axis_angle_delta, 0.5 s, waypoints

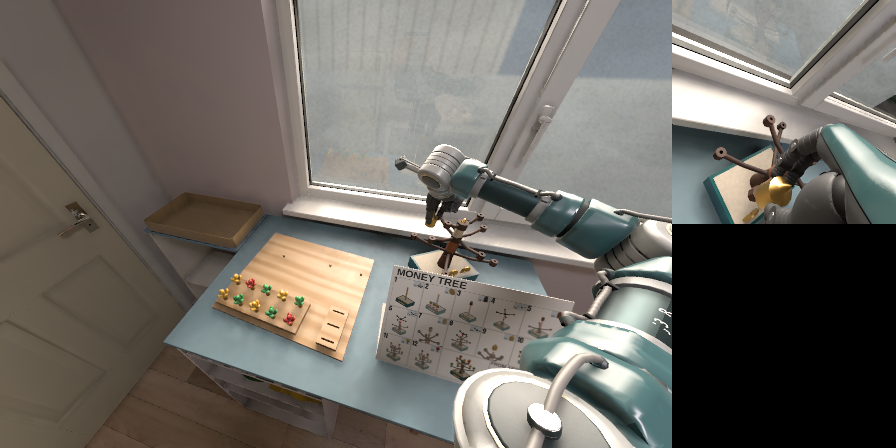R 429 -549 1210, -1 0 -100, 26 -96 0, 22, tips 15 27 124, 24 64 125, 6 64 125, -11 42 56, -22 42 51. Base. Head -30 40. Camera 126 -50 1615, 66 -38 -64, -50 -87 0

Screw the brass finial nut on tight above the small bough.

position: -2.6 -10.9 2.2; rotation: -0.03 0.00 -1.00 12.9; gripper: 0.7; thumb: 0.2 2.1 -0.6; index: -0.1 -1.0 -0.3; middle: -0.1 -1.0 -0.4; ring: 0.0 0.0 0.0; little: 0.1 -0.1 0.0
